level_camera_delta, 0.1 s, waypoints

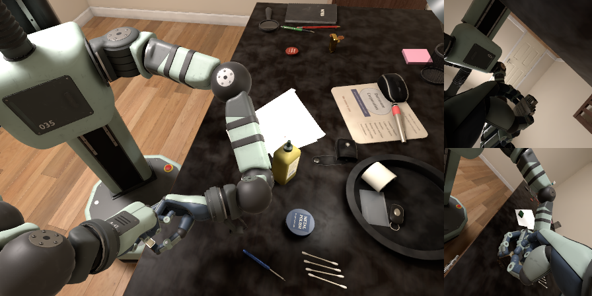R -176 444 154, -1 100 0, 52 1 85, 0, tips 14 31 90, 16 45 92, 6 37 54, -9 35 48. L -169 464 152, -63 -1 -78, 78 0 -63, 31, tips 14 -18 104, 20 -61 105, 6 -61 105, -9 -36 47. Camera 603, -7 80 60, 100 9 0

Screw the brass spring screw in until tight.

R499500500500566499500t502508496i501492495m500501499r500500500 L500499500500500500485t502475492i499512497m499514495r500501501
